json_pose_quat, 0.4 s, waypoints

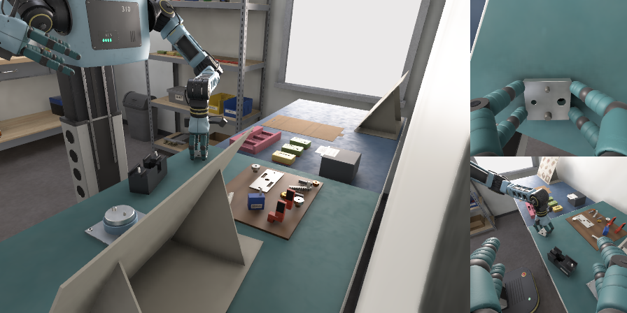R 325 -302 352, 30 83 -48, 93 -37 -6, 112, tips 19 -66 131, 19 66 131, -19 66 131, -19 -66 131. L 415 55 14, 0 0 -100, 53 -85 0, 51, tips 19 32 130, 19 -35 131, -19 -34 131, -19 33 131. Base. Camera 1049 -696 460, -49 76 -42, 83 56 4
{"right": {"position": [0.325, -0.302, 0.352], "rotation": [0.308, -0.720, -0.470, -0.408], "gripper": 0.112, "thumb": [0.019, -0.066, 0.131], "index": [0.019, 0.066, 0.131], "middle": [-0.019, 0.066, 0.131], "ring": [-0.019, -0.066, 0.131]}, "left": {"position": [0.415, 0.055, 0.014], "rotation": [0.001, 0.961, 0.277, -0.001], "gripper": 0.051, "thumb": [0.019, 0.032, 0.130], "index": [0.019, -0.035, 0.131], "middle": [-0.019, -0.034, 0.131], "ring": [-0.019, 0.033, 0.131]}, "base": [0.000, 0.000, 0.000]}

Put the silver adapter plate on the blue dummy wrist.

{"right": {"position": [0.325, -0.303, 0.351], "rotation": [0.307, -0.720, -0.470, -0.409]}, "left": {"position": [0.415, 0.055, 0.054], "rotation": [0.001, 0.976, 0.217, 0.000], "gripper": 0.036, "thumb": [0.019, 0.022, 0.129], "index": [0.019, -0.018, 0.128], "middle": [-0.019, -0.017, 0.128], "ring": [-0.019, 0.018, 0.128]}}
